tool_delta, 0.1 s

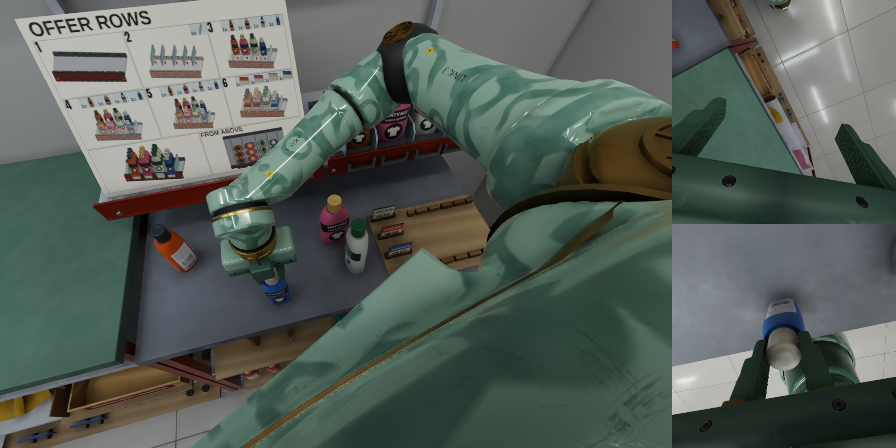R -124 530 234, 0 100 0, 97 0 26, 29. L -474 104 -104, -1 100 0, -40 0 -92, 110. Base. Head -41 56. Camera 1454, 0 83 55, 100 0 0

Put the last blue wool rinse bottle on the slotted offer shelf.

R500501483500500500471 L500500500 B500500500
